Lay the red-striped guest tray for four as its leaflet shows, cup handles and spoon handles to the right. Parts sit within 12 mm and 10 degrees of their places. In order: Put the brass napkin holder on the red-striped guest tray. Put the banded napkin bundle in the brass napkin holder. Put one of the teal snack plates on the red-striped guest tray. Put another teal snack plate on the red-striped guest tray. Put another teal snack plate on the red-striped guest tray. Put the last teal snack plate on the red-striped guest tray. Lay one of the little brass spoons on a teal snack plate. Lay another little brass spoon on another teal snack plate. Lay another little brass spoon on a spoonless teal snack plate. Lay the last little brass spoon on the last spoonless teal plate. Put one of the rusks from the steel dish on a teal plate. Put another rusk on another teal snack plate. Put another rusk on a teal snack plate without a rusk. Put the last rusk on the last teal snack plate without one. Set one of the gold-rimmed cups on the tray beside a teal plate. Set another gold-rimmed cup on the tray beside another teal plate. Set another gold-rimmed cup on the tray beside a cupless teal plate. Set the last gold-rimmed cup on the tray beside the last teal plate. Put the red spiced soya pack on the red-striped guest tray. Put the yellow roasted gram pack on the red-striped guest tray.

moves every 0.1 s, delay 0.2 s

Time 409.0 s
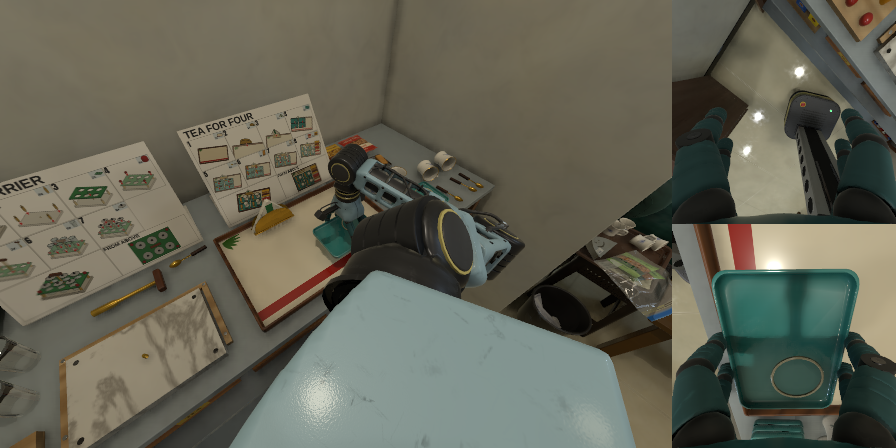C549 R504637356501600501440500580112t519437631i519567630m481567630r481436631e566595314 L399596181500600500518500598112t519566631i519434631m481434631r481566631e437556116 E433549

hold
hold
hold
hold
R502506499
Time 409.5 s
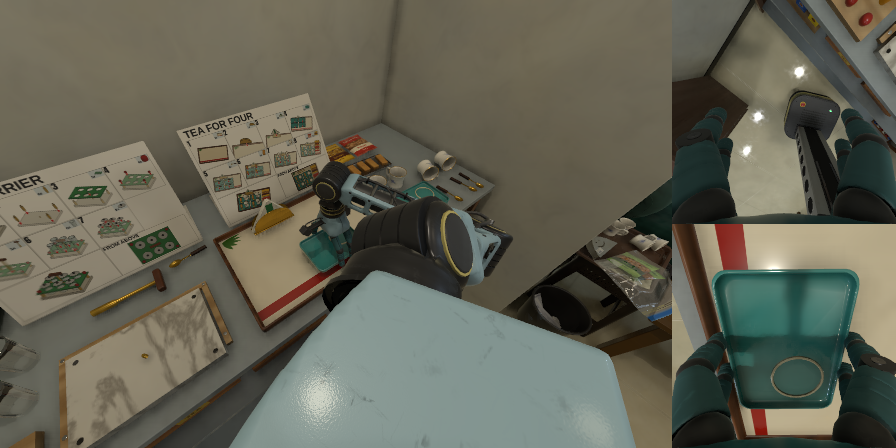C549 R497643351500600500439500579112t519437631i519567630m481567630r481436631e564597316 L399596181500600500518500598112t519566631i519434631m481434631r481566631e437556116 E433549

R502513499i500471506m500469506r500527505
R503516500
R502513500
hold
R501503499t500513503i500478505m500477505r500520504
Rt500504502i500493503m500492503r500507502
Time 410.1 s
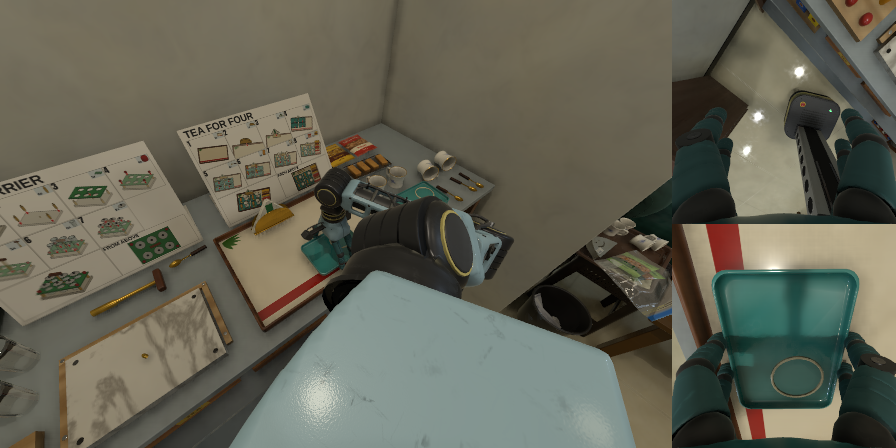C549 R497648351500600500439500579112t519436631i519567630m481567630r481436631e564597314 L399596181500600500518500598112t519566631i519434631m481434631r481566631e437556116 E433549

Rt500499500i500501500m500501499r500499500
R501499500500500500500t500497499i500503499m500503498r500497499
Rt500497499i500504498m500504498r500497499
hold
Rt500498499i500502499m500501500r500498499
R500500499i500499500m500498501r500498499
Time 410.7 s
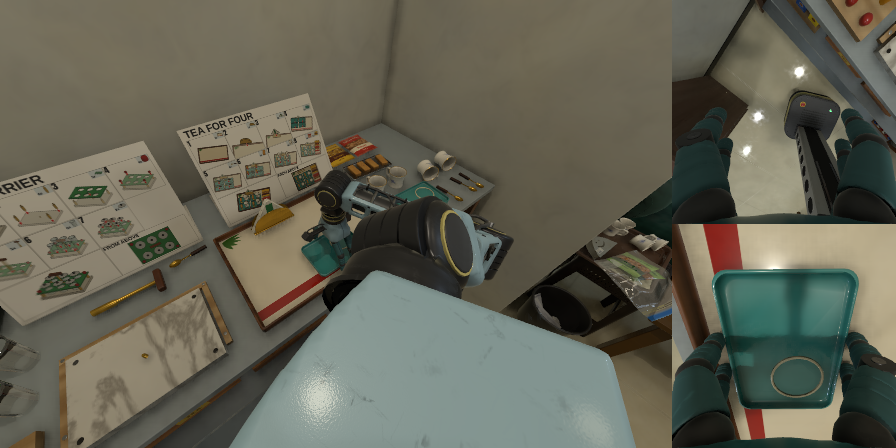C549 R497649351500600500439500579112t519433630i519570629m481570629r481433630e564597314 L399596181500600500518500598112t519566631i519434631m481434631r481566631e437556116 E433549

R500500499499500499500t500499499
R500497500496500497500i500498501
R500494501493500495500
R499492502491500493500e489490525
R500492501490500492500e490484528
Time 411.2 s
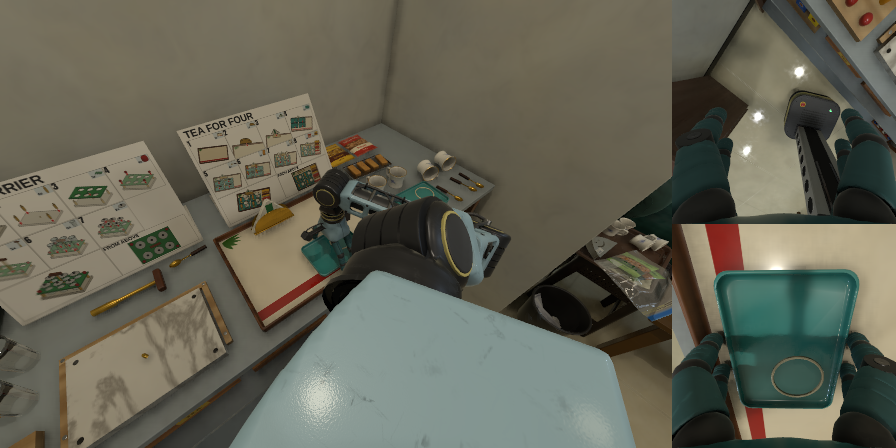C549 R497649351502600497439503579112t519431629i519570629m481570629r481431629e563597316 L399596181500600500518500598112t519566631i519434631m481434631r481566631e437556116 E433549

R503494497492500494500e495486520
R506496493495500497500
R508498490
R508498490
R506499493
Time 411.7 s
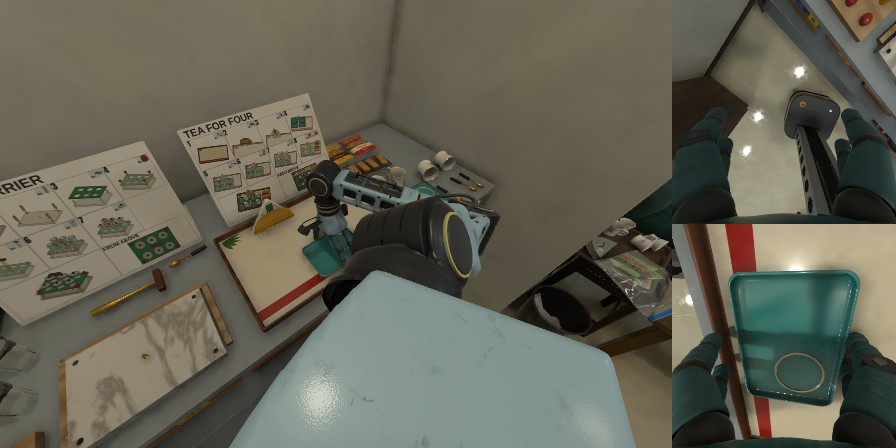C549 R498646350511598486440518578112t519431629i519570629m481570629r481431629e561593324 L399596181500600500518500598112t519566631i519434631m481434631r481566631e437556116 E433549

hold
Ri500499501
R501500499
Ri500498501
R501498500
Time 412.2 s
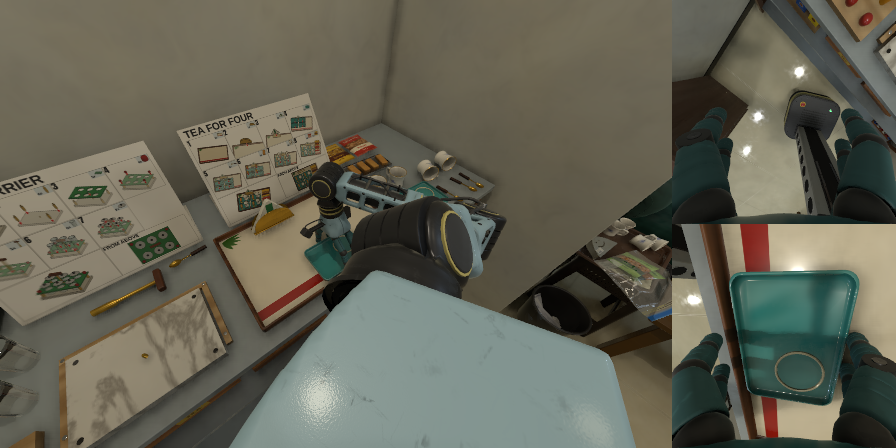C549 R500646348511598486440518578112t519431629i519570629m481570629r481431629e562593322 L399596181500600500518500598112t519566631i519434631m481434631r481566631e437556116 E433549

R500489501500500499500e500491507
R501480505e502485511
R515479514501500500500i500499500e508486503
R531484523501501501500t500495497i500505497m500504497r500495497e515492490
R546491531502501502500e519496480
R553495536503501502500t500496498m500504498r500496498e518496479
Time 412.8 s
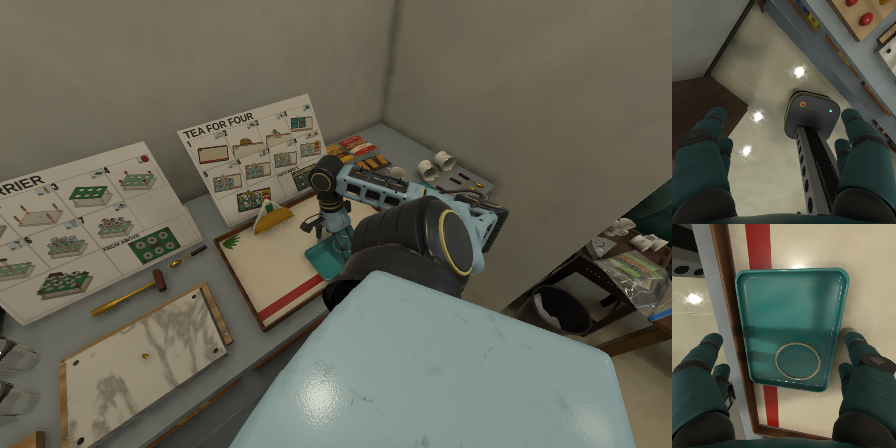C549 R501641350511598486440518578112t519431629i519569630m481570629r481431629e563589324 L399596181500600500518500598112t519566631i519434631m481434631r481566631e437556116 E433549

R556498538504501502500e516495481
R557498538504502501500
R557499538504502501500
R557498539504502501500
R557498539504501501500
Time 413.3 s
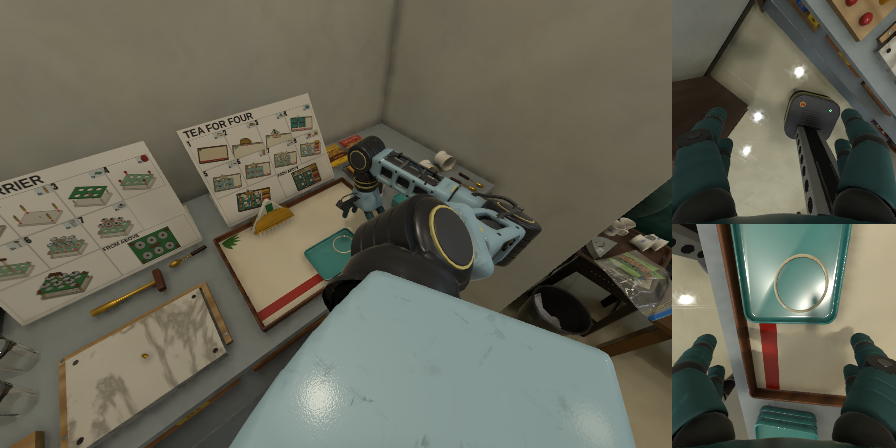C549 R522638366507599489441513580112t519426626i519574627m481574627r481426627e570587316 L399596181500600500518500598112t519566631i519434631m481434631r481566631e437556116 E433549

R557498539505501501500e498501501
R556498538505501501500e496502505
R556499538504501502500e495498510
R555499537504501501500e496491515
R553498536504502501500e492492519
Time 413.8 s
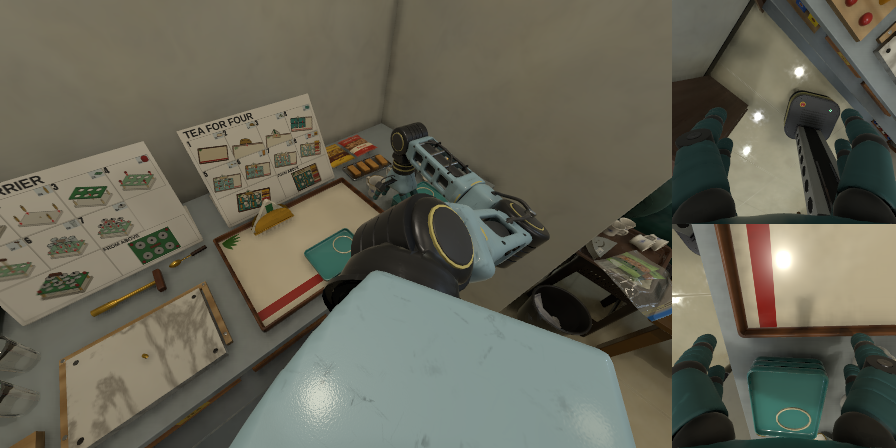C549 R547637383503600494442506581112t519426626i519574627m481574627r481426627e571587315 L399596181500600500518500598112t519566631i519434631m481434631r481566631e437556116 E433549

R545498530504502500500e489496518
R534498523504501500500e490497516
R520499514
R510500506
R503500501501500499500
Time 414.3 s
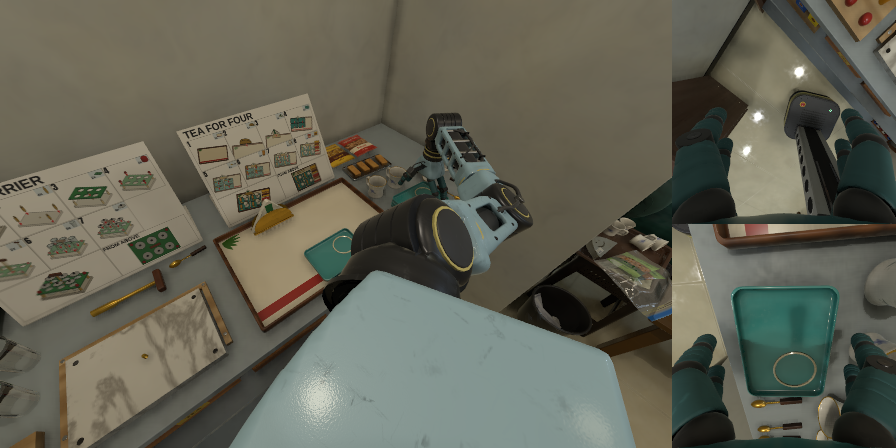C549 R568637398499600498444501583112t519426626i519574627m481574627r481426627e567584323 L399596181500600500518500598112t519566631i519434631m481434631r481566631e437556116 E433549

hold
hold
R505506503
R510513506
R509519506
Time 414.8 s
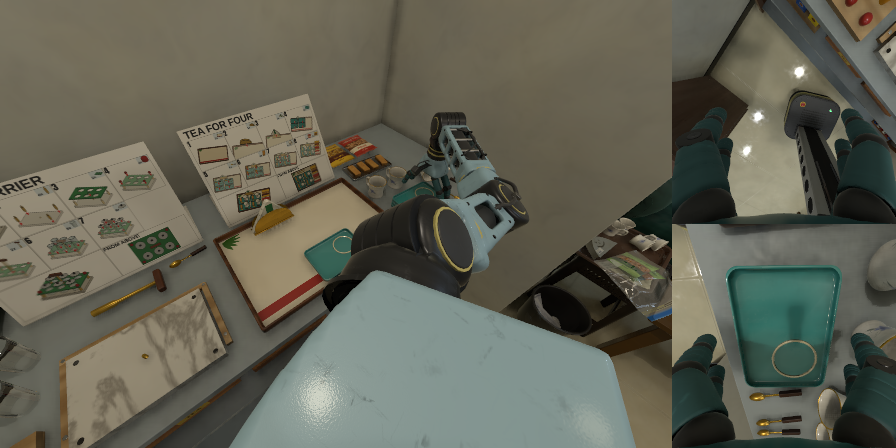C549 R571637400500600500444500583112t519426626i519574627m481574627r481426627e567584324 L399596181500600500518500598112t519566631i519434631m481434631r481566631e437556116 E433549

R506520503
R502514500
R501506499
hold
Rt500506504i500494504m500493504r500506504
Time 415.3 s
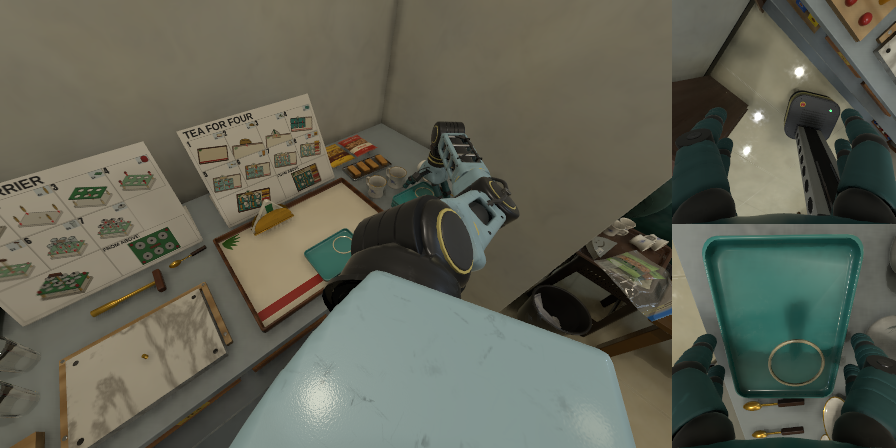C549 R573644402500600500444500583112t519426626i519574627m481574627r481426627e564584326 L399596181500600500518500598112t519566631i519434631m481434631r481566631e437556116 E433549

Rt500512505i500488505m500487505r500512505
Rt500512504i500487504m500487504r500513504
Rt500512502i500487502m500489502r500513502
Rt500503502i500494503m500495503r500506503
Rt500509504i500483506m500483506r500516506
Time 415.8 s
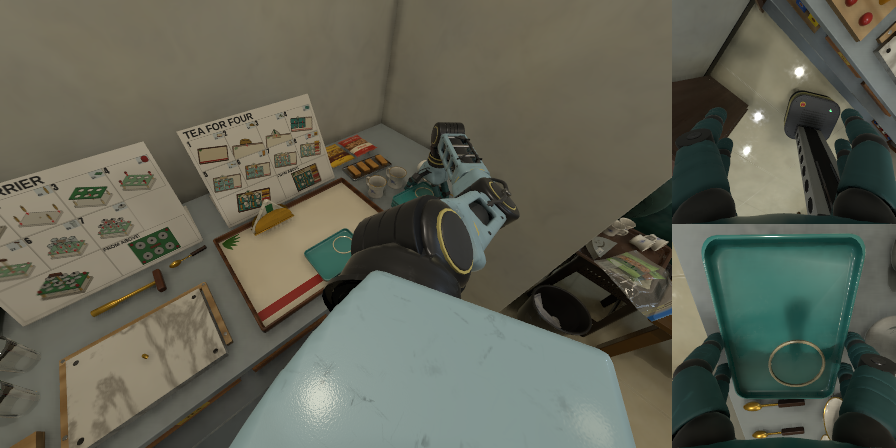C549 R573645402500600500444500583112t519434630i519567630m481567630r481434630e564584326 L399596181500600500518500598112t519566631i519434631m481434631r481566631e437556116 E433549

Rt500517505i500471507m500472507r500526507
Rt500519505i500469506m500470506r500529506
Ri500470506m500471506
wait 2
R498492497
R493484492
R481482481
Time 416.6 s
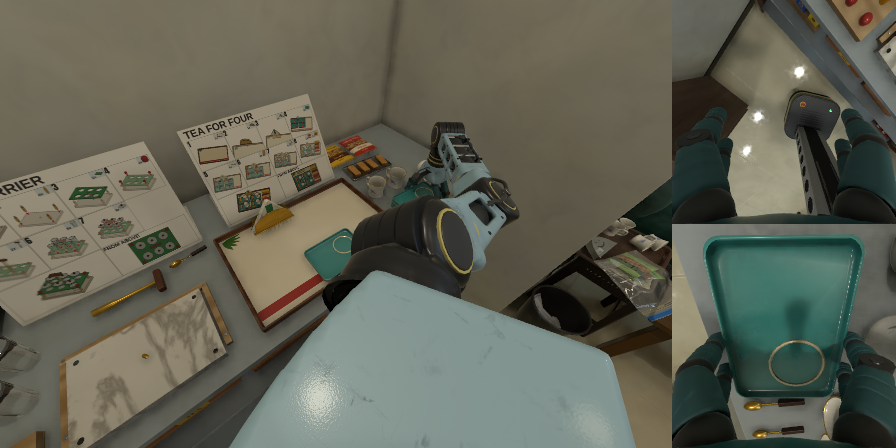C549 R573644402500600500444500583112t519435631i519566631m481566631r481435631e564584326 L399596181500600500518500598112t519566631i519434631m481434631r481566631e437556116 E433549

R468486470
R457492463500499500500
R449495461
R444497464499498501500
R441498467
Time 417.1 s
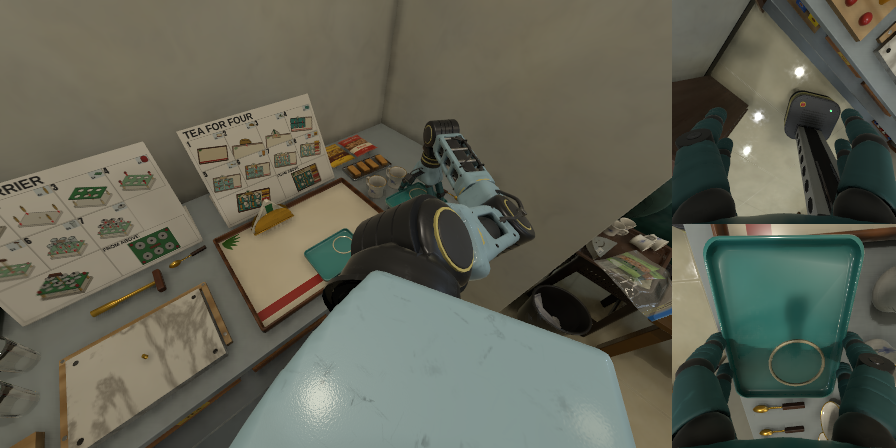C549 R564639393501600501444500583112t519435631i519566631m481566631r481435631e569588317 L399596181500600500518500598112t519566631i519434631m481434631r481566631e436556116 E433549

R439499472
R438499475499499502500e494509500
R436499480499498502500
R435499483
R434500488
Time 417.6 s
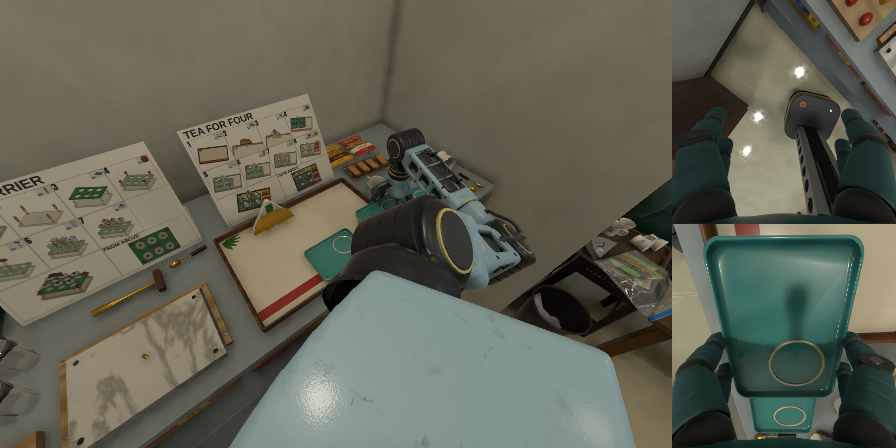C549 R538639379502600501442500582112t519435631i519566631m481566631r481435631e569595310 L399596181500600500518500598112t519566631i519434631m481434631r481566631e437556116 E433549

R433500493500499501500e482498529
R433501498500498501500e480490537
R433502501e476487540
R436504505
R439505509500499502500
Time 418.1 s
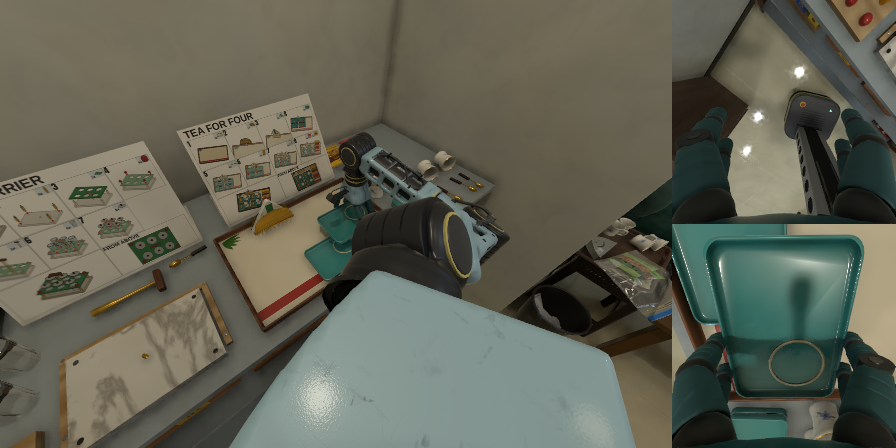C549 R509639375502600500441501580112t519435631i519566631m481566631r481435631e562595321 L399596181500600500518500598112t519566631i519434631m481434631r481566631e437556116 E433549

R450507511500499502500
R463508510
R480505507
hold
R498499501
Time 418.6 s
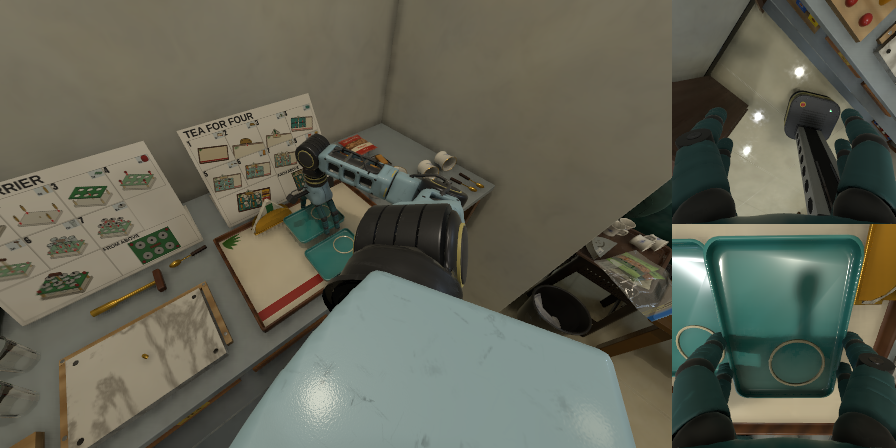C549 R485643378502600499439501580112t519435631i519566631m481566631r481435631e548590336 L399596181500600500518500598112t519566631i519434631m481434631r481566631e437556116 E433549

hold
hold
R501506500500499501500
R501512500
R502515500
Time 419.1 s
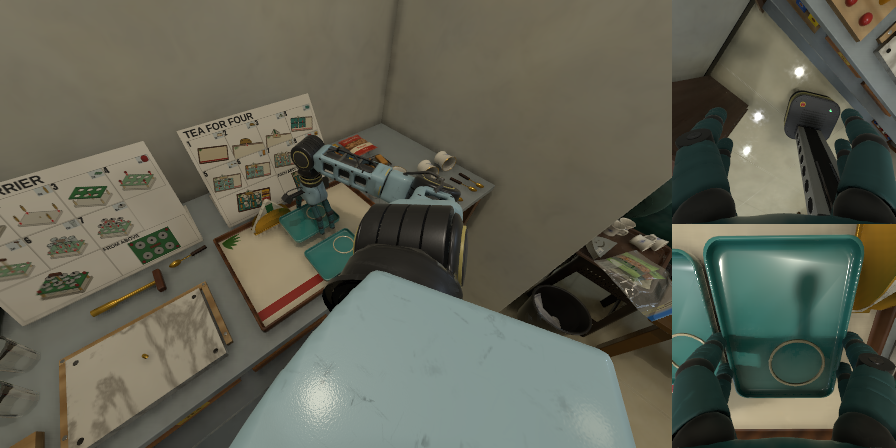C549 R482644379501600500439500579112t519435631i519566631m481566631r481435631e546590337 L399596181500600500518500598112t519566631i519434631m481434631r481566631e437556116 E433549

R501512499
R501507499
R500502499501500500500t500513504i500478505m500478505r500520505
Rt500504501i500493502m500493502r500507502
Rt500499500i500501500m500501500r500499500
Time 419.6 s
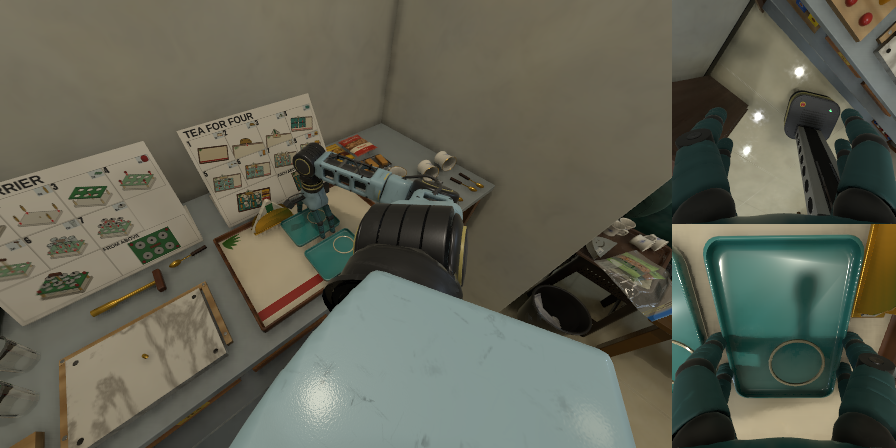C549 R482649379500600500439500579112t519435631i519566631m481566631r481435631e546592336 L399596181500600500518500598112t519566631i519434631m481434631r481566631e437556116 E433549

Rt500497499i500503499m500503499r500497499
R501499499t500496498i500504498m500504498r500496498
Rt500498499
R501499499499500500500i500502499m500501499r500499499
R500498500497500498500i500500501
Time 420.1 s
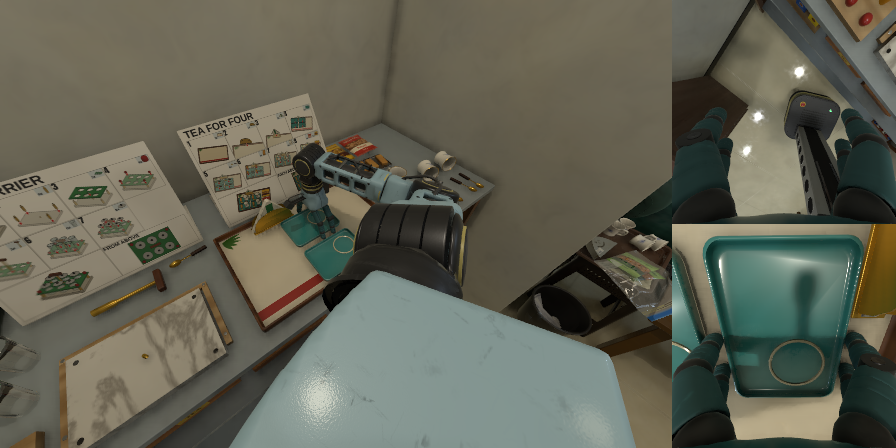C549 R482649379500600500439500579112t519431629i519569629m481569629r481431630e546592336 L399596181500600500518500598112t519566631i519434631m481434631r481566631e437556116 E433549

R500496501495500496500i500499500
R500495500493500494500
R501493500492500494500i500499500
R503494497494500496500
R505496494
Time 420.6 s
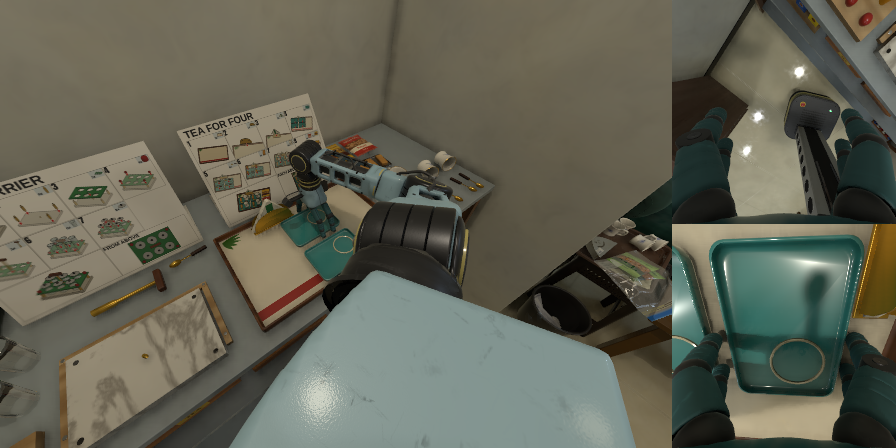C549 R482648379505600494439508579112t519431629i519569629m481570629r481431629e543590338 L399596181500600500518500598112t519566631i519434631m481434631r481566631e437556116 E433549

R507498491499500499500
R507499491m500499501
R505499493
R503499497i500499501
hold
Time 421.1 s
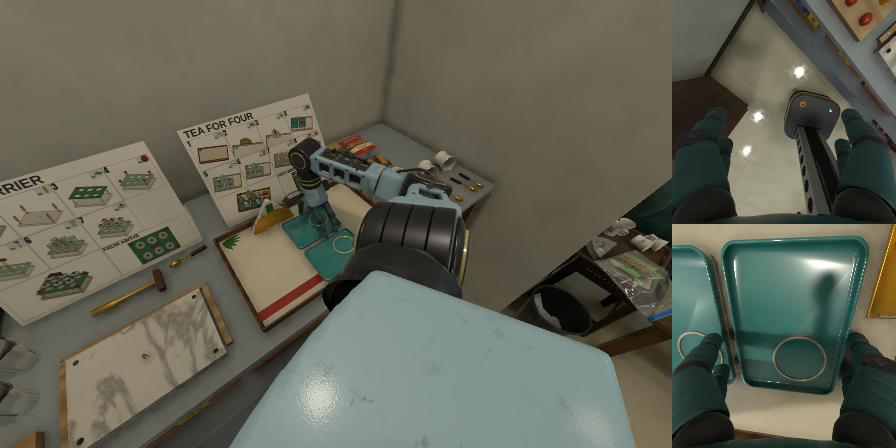C549 R484647376508599490439513578112t519431629i519570629m481570629r481431629e543590339 L399596181500600500518500598112t519566631i519434631m481434631r481566631e437556116 E433549

hold
Ri500498501
hold
hold
R502499499i500497501
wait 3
R499490500
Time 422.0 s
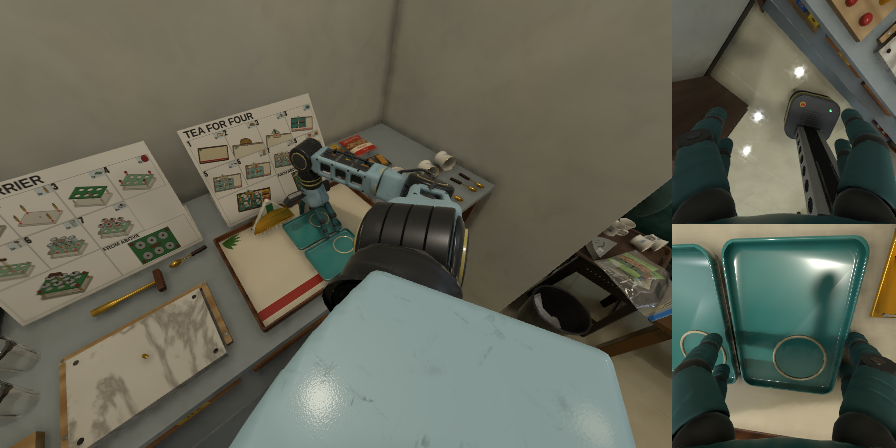C549 R485647376508599490439513578112t519431629i519570629m481570629r481431629e544590338 L399596181500600500518500598112t519566631i519434631m481434631r481566631e437556116 E433549

R500482501499500500500
R512480496500500501500
R529485490t500495497i500505497m500505497r500495497
R546491486501501501500
R557496486502502501500i500505497r500496498e543503467
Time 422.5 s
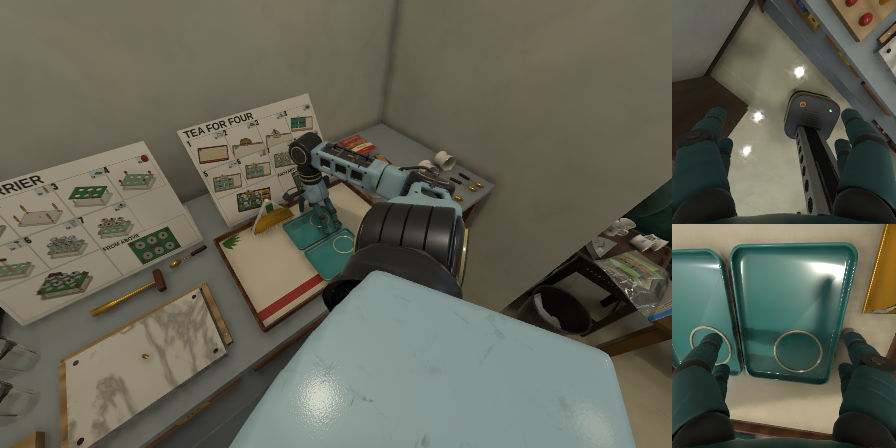C549 R486642376508599489439513578112t519431629i519568630m481569629r481431629e544588339 L399596181500600500518500598112t519566631i519434631m481434631r481566631e437556116 E433549

R563499490502502501500e544498465
R564499494502502500500e540496464
R564499499502501500500
R563499504502501500500e524503465
R563500509502501500500e518503470
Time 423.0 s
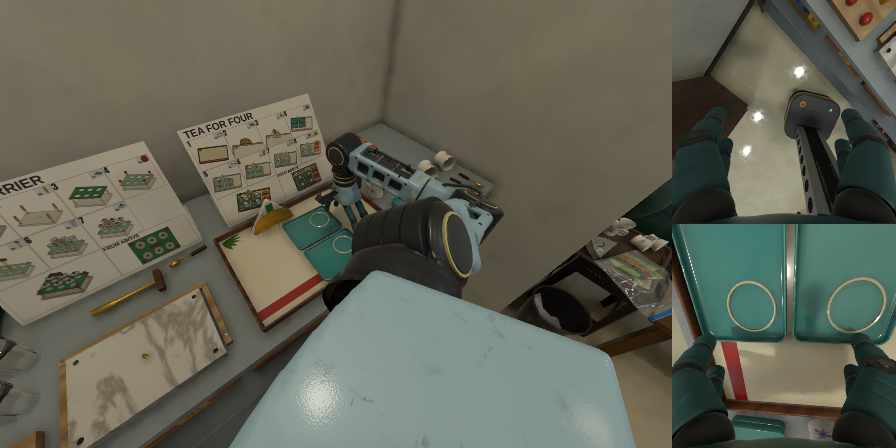C549 R509640372505600492440509580112t519426626i519573627m481574626r481426626e562590324 L399596181500600500518500598112t519566631i519434631m481434631r481566631e437556116 E433549

R563501513502502500500
R561501517502502501500
R559500521503501501500
R557500526503501501500
R555500530503501500500
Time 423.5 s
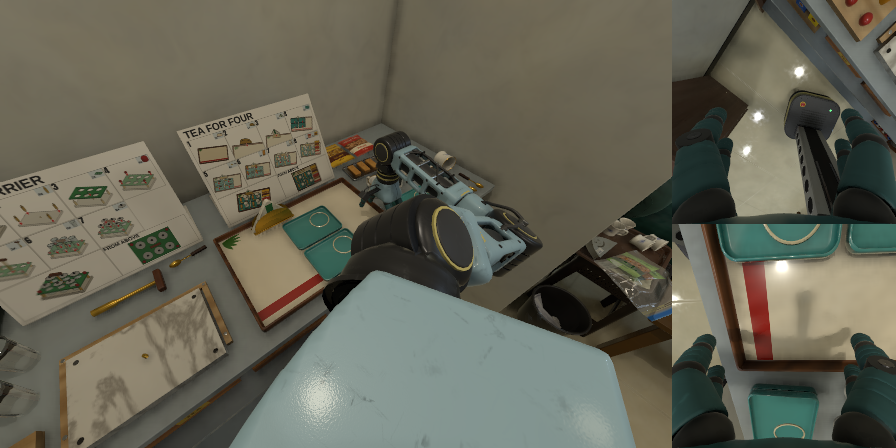C549 R536640376502600495442506581112t519426626i519574626m481574626r481426626e571590312 L399596181500600500518500598112t519566631i519434631m481434631r481566631e437556116 E433549

R551500534503502500500
R546500536
R537500532502501500500
R527500526502501500500
R516499516
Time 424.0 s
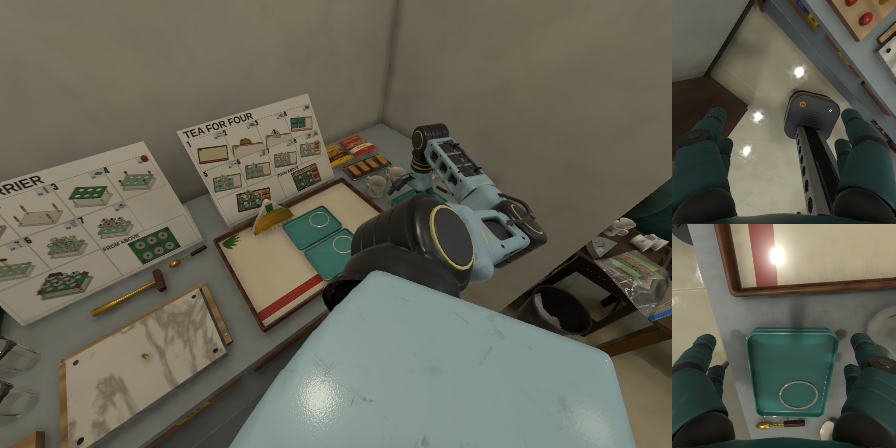C549 R559640390500600498443502582112t519426626i519574626m481574626r481426626e571587316 L399596181500600500518500598112t519566631i519434631m481434631r481566631e437556116 E433549

hold
hold
hold
R501500499
R502501500
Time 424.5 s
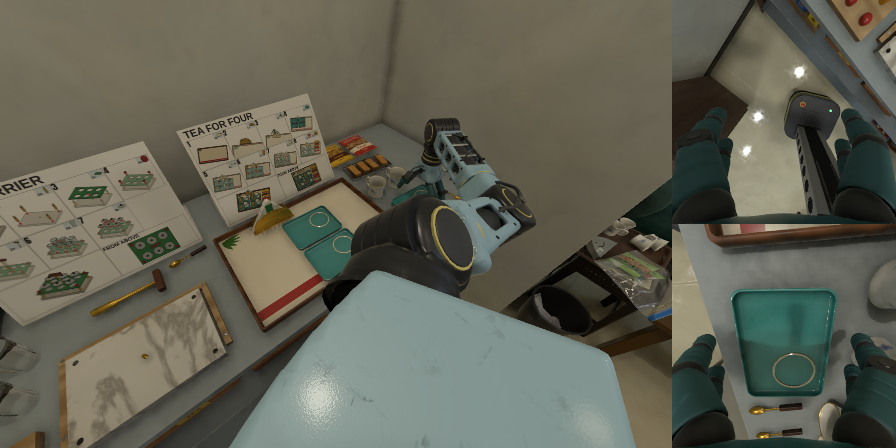C549 R566640397499600499444500583112t519426626i519574626m481574626r481426626e568584321 L399596181500600500518500598112t519566631i519434631m481434631r481566631e437556116 E433549

R506507503501500500500
R509514506
R508519506
R505520503
R502514501
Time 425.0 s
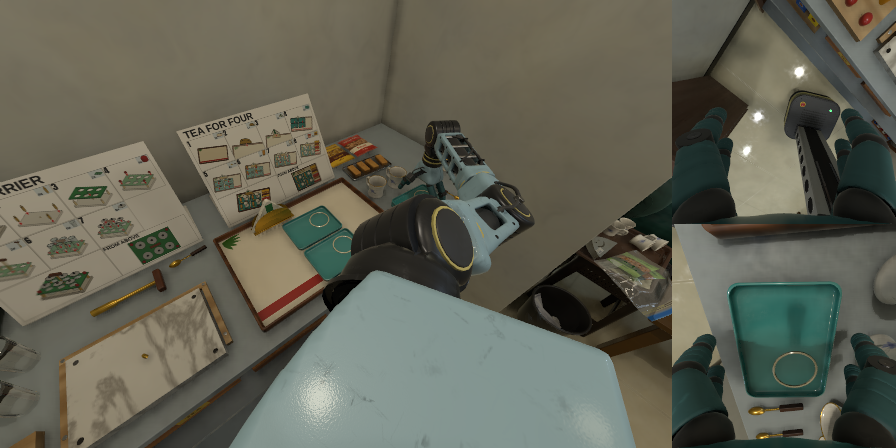C549 R568642398500600500444500583112t519426626i519574626m481574626r481426626e568584322 L399596181500600500518500598112t519566631i519434631m481434631r481566631e437556116 E433549

hold
hold
Rt500506503i500495503m500493504r500507504
Rt500512505i500489505m500487505r500513505
Ri500489504m500487504r500513504
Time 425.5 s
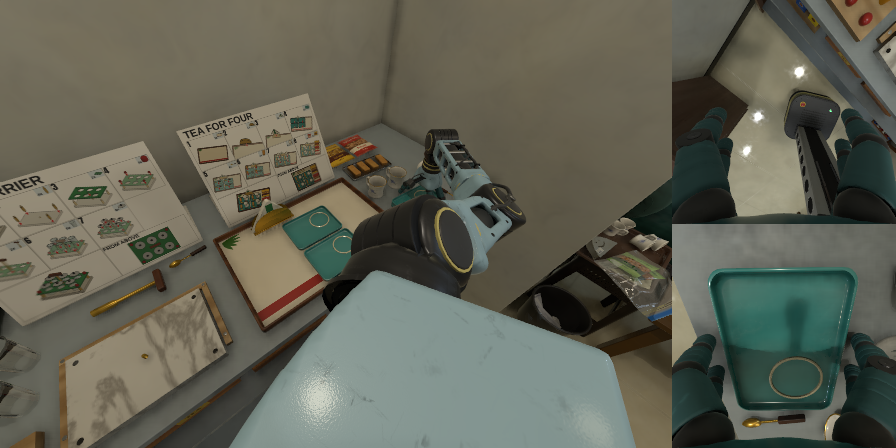C549 R569648399500600500444500583112t519426626i519574626m481574626r481426626e566586323 L399596181500600500518500598112t519566631i519434631m481434631r481566631e437556116 E433549

Rt500509502i500490502m500489502r500511502
Rt500508502i500498501m500491503r500509503
Rt500514504i500487505m500480506r500519505
Rt500521505i500475507m500468506r500530506
Rt500522504i500470507m500464506r500531505
hold
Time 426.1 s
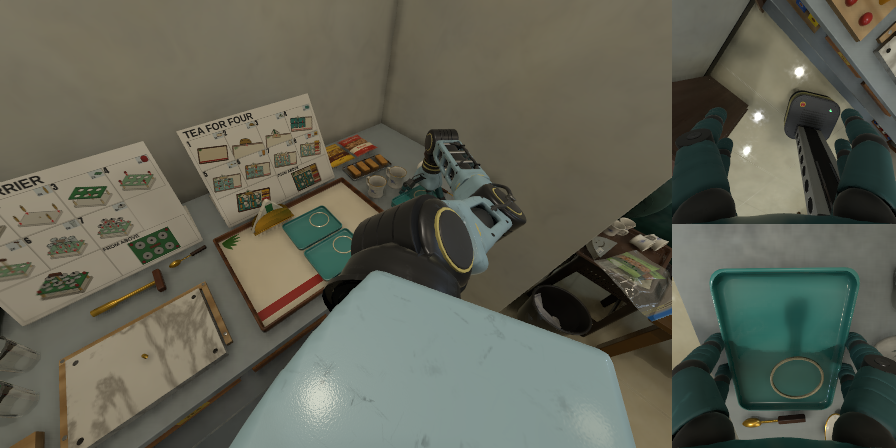C549 R569648399500600500444500583112t519436630i519568629m481567629r481435630e566586323 L399596181500600500518500598112t519566631i519434631m481434631r481566631e437556116 E433549

Rt500520504m500466506
Ri500472506
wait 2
R498491498
R493482495
R481479486500499500500
R468483476
R457488469500499500500i500471506m500465506
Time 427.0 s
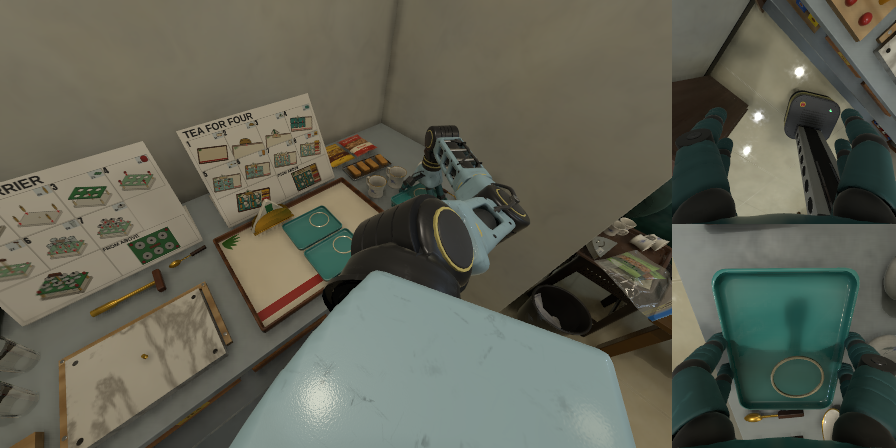C549 R568644398500600500444500583112t519437630i519567630m481567630r481437631e567585322 L399596181500600500518500598112t519566631i519434631m481434631r481566631e436556116 E433549

R451492465
R448495463
R447496462499499501500
R446497462
R447498463499498501500
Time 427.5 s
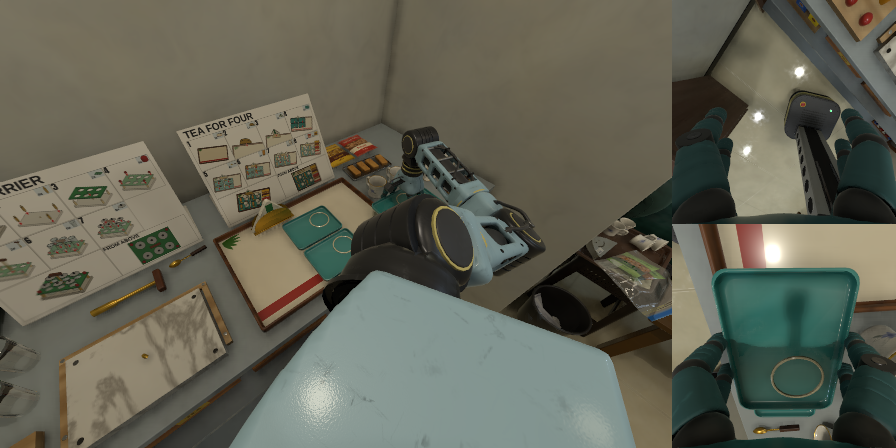C549 R548640384501600501443500582112t519437630i519567630m481567630r481437631e571590312 L399596181500600500518500598112t519566631i519434631m481434631r481566631e437556116 E433549

R447498463
R447498463
R446499462499499501500
R447499462
R447499462499499501500
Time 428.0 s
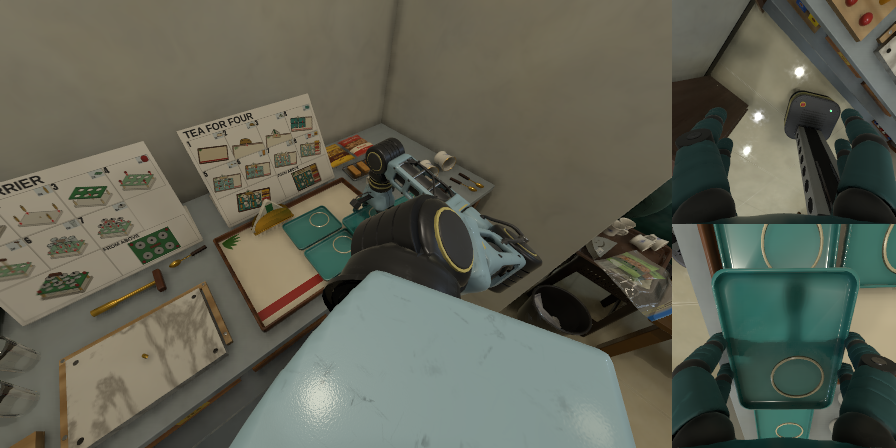C549 R525639368501600501442500581112t519437630i519567630m481567630r481437631e570595307 L399596181500600500518500598112t519566631i519434631m481434631r481566631e437556116 E433549

R447499463e489505513
R446500463499499501500e491496523
R447500463m500464506r500529505e488494528
R447500463499498501500e484492534
R447501463e478491538
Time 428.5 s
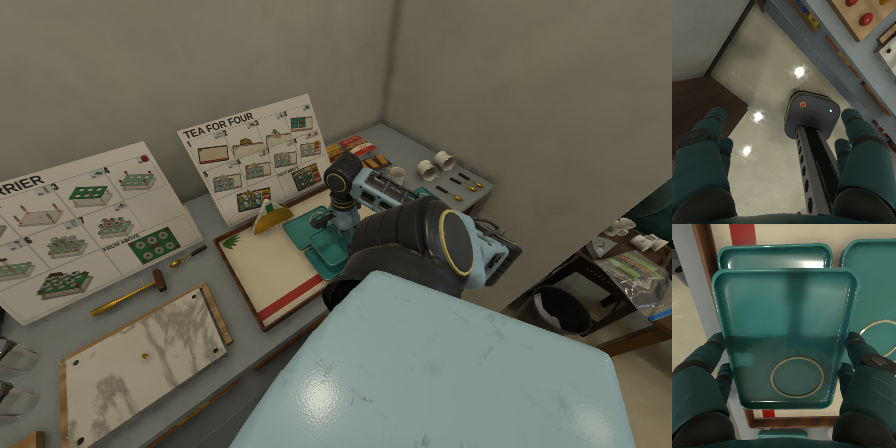C549 R501639352501600501441500581112t519437630i519567630m481567630r481437631e566597312 L399596181500600500518500598112t519566631i519434631m481434631r481566631e437556116 E433549

R447502462e470493539
R448502462
R449503464500499501500
R452503466e454505526
R460505472499499502500e460504520
